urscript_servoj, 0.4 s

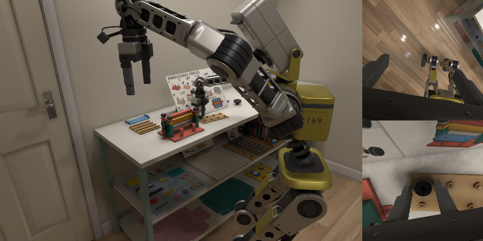R joints 72 73 -82 76 -93 80 36, 438 -503 33, 0 0 -100, -54 -84 0, 39. L joints -34 147 51 57 129 -113 16, 458 316 442, 0 0 -100, 0 -100 0, 110. Torso joints 366. Base. Camera 157 985 622, 24 -89 -38, -97 -25 -5
servoj([1.2652, 1.2699, -1.4280, 1.3346, -1.6242, 1.4031, 0.6335]) # right
rq_move(165) # right
servoj([-0.5871, 2.5607, 0.8971, 0.9971, 2.2492, -1.9685, 0.2764]) # left
rq_move(0) # left
set_torso([0.366])
set_base([0.000, 0.000, 0.0000])

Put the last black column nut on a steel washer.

servoj([1.2802, 1.2757, -1.4188, 1.3424, -1.6236, 1.4277, 0.6260]) # right
rq_move(218) # right
servoj([-0.5865, 2.5598, 0.8970, 0.9980, 2.2490, -1.9684, 0.2765]) # left
